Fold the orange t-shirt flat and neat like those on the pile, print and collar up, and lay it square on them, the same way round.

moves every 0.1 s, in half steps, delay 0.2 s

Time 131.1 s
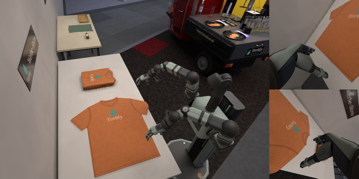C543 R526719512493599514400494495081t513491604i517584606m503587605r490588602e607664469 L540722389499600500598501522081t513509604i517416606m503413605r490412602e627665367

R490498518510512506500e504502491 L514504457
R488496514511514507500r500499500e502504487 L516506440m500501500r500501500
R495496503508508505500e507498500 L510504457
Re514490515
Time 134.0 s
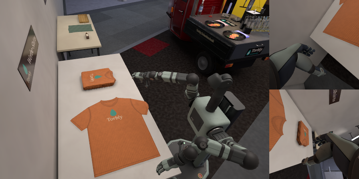C543 R515718526487587547409471530070t513498604i517581606m503581605r489581602e606666466 L551727341500600500598500522071t513503605i517419606m503419605r490419602e642680335

hold
Re500494512
Re505488527
Re508484537
Re506488534
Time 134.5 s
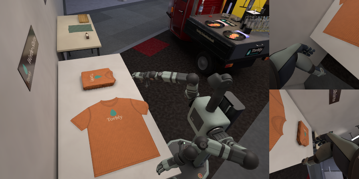C543 R515718526487587547409471530070t513498604i517581606m503581605r489581602e606665467 L551727341500600500598500522071t513503605i517419606m503419605r490419602e642680336

R501498502
hold
hold
hold
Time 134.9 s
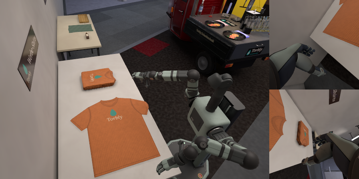C543 R515718526487587547409471530070t513498604i517581606m503581605r489581602e608663473 L551727342500600500598500522071t513503605i517419606m503419605r490419602e642680336

hold
B500499500
B502492502
B504481504
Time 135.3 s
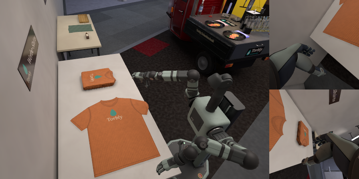C543 R515718526487587547409471530070t513498604i517581606m503581605r489581602e608663473 L551727341500600500598500522071t513503605i517419606m503419605r490419602e642680336

B507468507
L497496511499500498500 B509456510
L499496510 B512447512
B513440513
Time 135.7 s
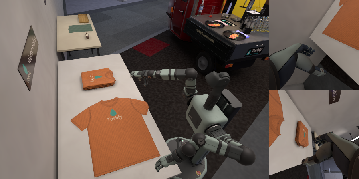C543 R510717532487587547409470529070t513498604i517581606m503581605r489581602e604663479 L549728348500600500597500523071t513503605i517419606m503419605r490419602e640680342

B514438514
B514437514
B514440514
B512445513
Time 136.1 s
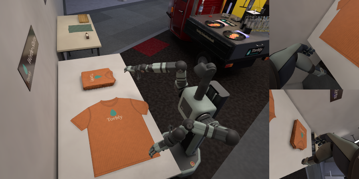C543 R493718553485587546408471525070t513498604i517581606m503581605r489581602e589663505 L540727370500600500596500528071t513503605i517419606m503419605r490419602e631680370

B510453511
B508462508
L505500497 B506474505
B503487503
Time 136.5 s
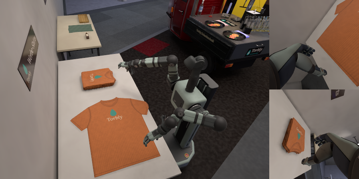C543 R481718566483587546407471522070t513498604i517581606m503581605r489581602e580663519 L534727385500600500595500531071t513503605i517419606m503419605r490419602e626680385

hold
hold
hold
R500500504
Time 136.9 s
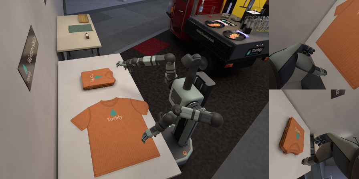C543 R478718568483587546407471521070t513498604i517581606m503581605r489581602e576663524 L533728388500600500595500532071t513503605i517419606m503419605r490419602e624680391

hold
hold
hold
hold
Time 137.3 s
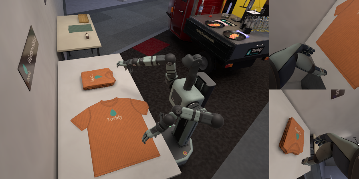C543 R478718569483587546407471521070t513498604i517581606m503581605r489581602e576663524 L532728388500600500595500531071t513503605i517419606m503419605r490419602e623680391

hold
hold
R502514496496496498500 L501510502
R505530488495492496500 L501524502
